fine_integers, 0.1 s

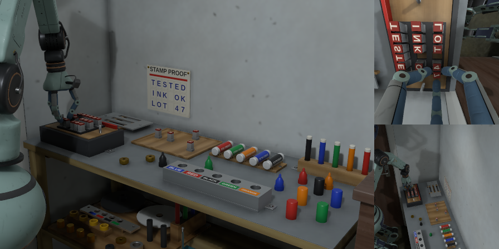R 280 272 91, 3 -7 -100, -95 32 -5, 25, tips 0 -20 146, 18 10 147, -18 10 147. Base. Camera -409 -1071 517, 65 70 -29, 74 -68 1
27979,27194,9086,18163,-25383,1141,2502,0,-2027,14611,1792,1027,14689,-1793,1016,14676,0,0,0

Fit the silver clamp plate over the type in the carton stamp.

28270,27132,10386,17710,-25686,1136,2479,0,-2038,14611,1769,1016,14696,-1769,1019,14684,-6,1,0
